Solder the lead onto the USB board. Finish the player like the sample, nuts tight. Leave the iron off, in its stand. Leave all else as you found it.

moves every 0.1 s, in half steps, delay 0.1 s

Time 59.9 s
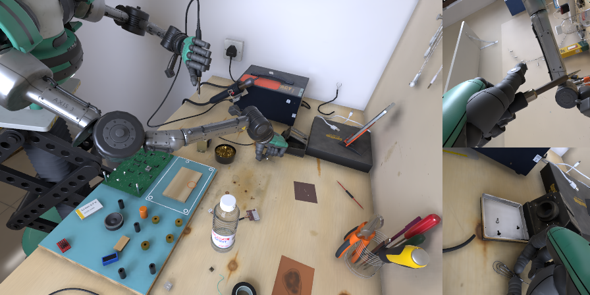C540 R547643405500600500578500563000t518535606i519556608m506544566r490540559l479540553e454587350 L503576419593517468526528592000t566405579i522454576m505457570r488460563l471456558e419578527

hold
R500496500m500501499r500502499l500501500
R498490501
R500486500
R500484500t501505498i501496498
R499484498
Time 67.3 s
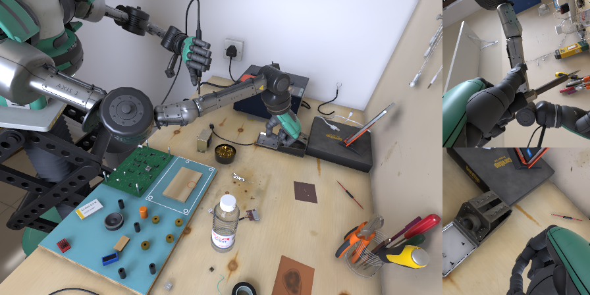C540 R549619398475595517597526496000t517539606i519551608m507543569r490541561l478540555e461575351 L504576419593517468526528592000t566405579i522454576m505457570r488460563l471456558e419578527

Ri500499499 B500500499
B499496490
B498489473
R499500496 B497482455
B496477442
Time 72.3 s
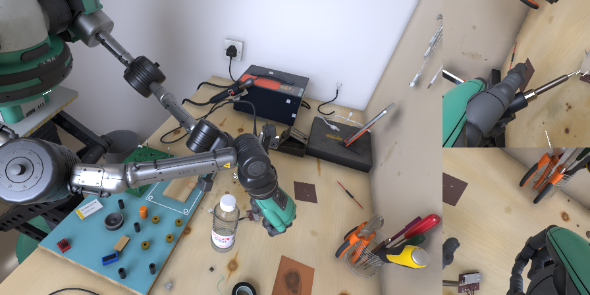C540 R534627335481595523592526470000t517539606i520551608m507543569r490541561l478540555e437578315 L533629372526585547404517523000t566405579i522454576m505457570r488460563l471456558e450590427

hold
L501496527e512502534
L503496557e516508566
Ri500498499 L508498589e513518590
L509500599e503524595
L506502590e498520582
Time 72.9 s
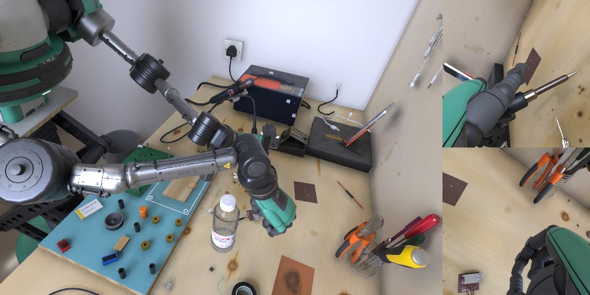C540 R534627334481595523592526470000t517539606i520551608m507543569r490541561l478540555e437577315 L534629381527584546404517523000t566405579i522454576m505457570r488460563l471456558e452592438

L506504567
L503504534
L499502513
hold
hold
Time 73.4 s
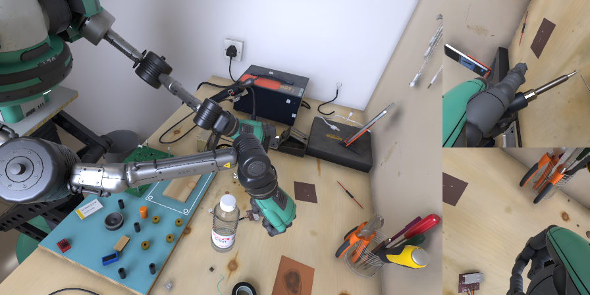C540 R534627334481595523592526470000t517539606i520551608m507543569r490541561l478540555e437578315 L535630396526585546404517523000t566405579i522454576m505457570r488460563l471456558e451595451

L504506505
L507512509
L507514509
L505510503499500498500
L502506499
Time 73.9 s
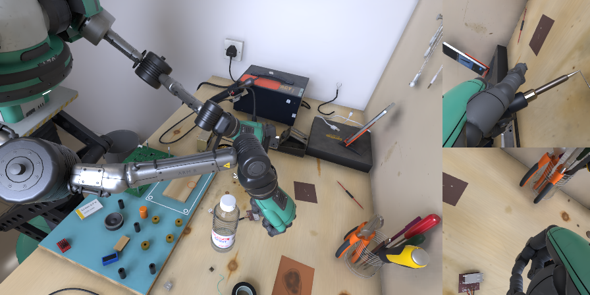C540 R534627335481595523592526470000t517539606i520551608m507543569r490541561l478540555e437578315 L536632397526585547404517523000t566405579i522454576m505457570r488460563l471456558e451595451

L498502501
L498500501
hold
L501500502
hold
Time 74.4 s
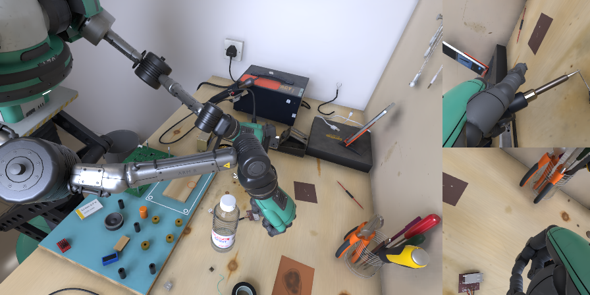C540 R534627334481595523592526470000t517539606i520551608m507543569r490541561l478540555e437578315 L536633397527584546404518523000t566405579i522454576m505457570r488460563l471456558e451596451

hold
hold
hold
Ri500499499
L498498501
hold
L498500501
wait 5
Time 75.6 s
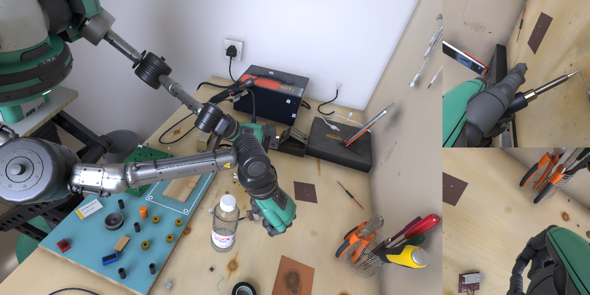C540 R534627334481595523592526470000t517540606i519551607m507543569r490541561l478540555e437578315 L536633398527584546404518523000t566405579i522454576m505457570r488460563l471456558e451596452

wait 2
L499498502
hold
L499500502
hold
L497496497
L496492495
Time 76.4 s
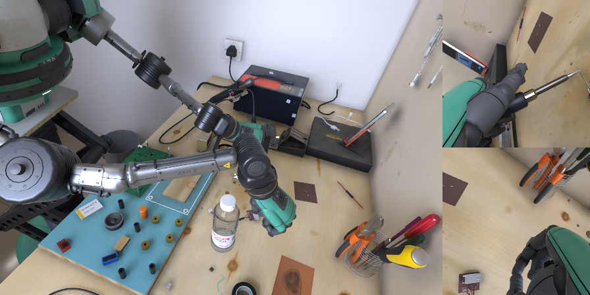C540 R534627334481595523592526470000t517540606i519551607m507543569r490541561l478540555e437578315 L536633398527584546404518523000t566405579i522454576m505457570r488460563l471456558e451596452

Ri500498499 L500488492
L504490493
L505494495
Rm500501500
L500498500
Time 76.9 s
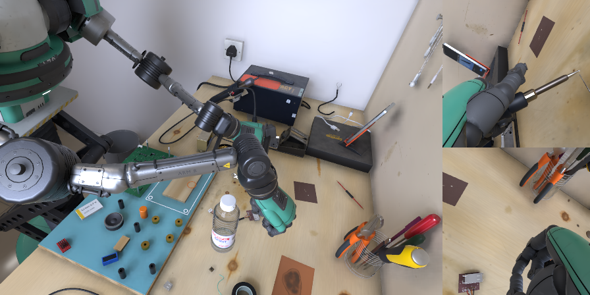C540 R534627334481595523592526470000t517540606i519551607m507544568r490541561l478540555e437578315 L537631396527584546404518523000t566405579i522454576m505457570r488460563l471456558e451595450

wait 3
L501506504
L502512508
L502510508
L501504504
L501500502
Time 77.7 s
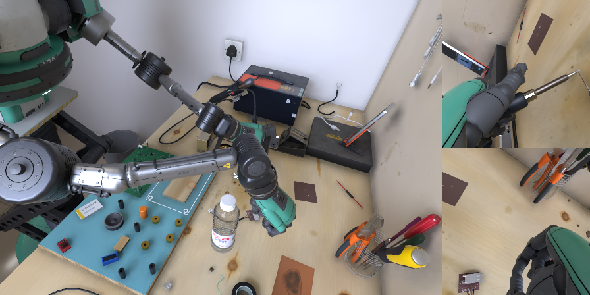C540 R534627335481595523592526470000t517540606i519551607m507544568r490541561l478540555e437578315 L537633397527584546404518523000t566405579i522454576m505457570r488460563l471456558e451596451

hold
hold
L499500502
hold
hold
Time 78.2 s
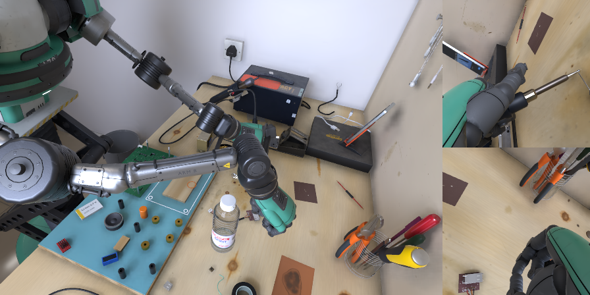C540 R534627334481595523592526470000t517540606i519551607m507544568r490541561l478540555e437578315 L537634398527584546404518523000t566405579i522454576m505457570r488460563l471456558e451596451

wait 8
L498500501
hold
hold
hold
hold
hold
hold
L498498501
L496494499
L495492497
L500490494
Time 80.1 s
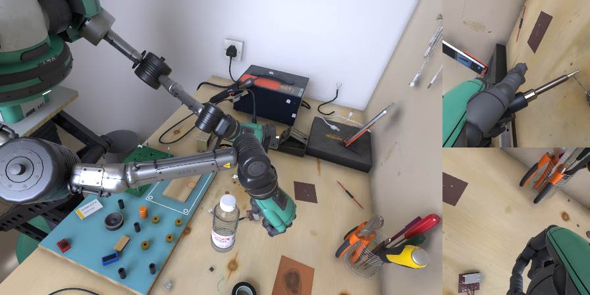C540 R534627334481595523592526470000t517540606i519551607m507544568r490541561l478540555e437578315 L536633398527584546404518523000t566405579i522454576m505457570r488460563l471456558e451596452

L506490492
hold
L501496498
hold
hold
L496490485
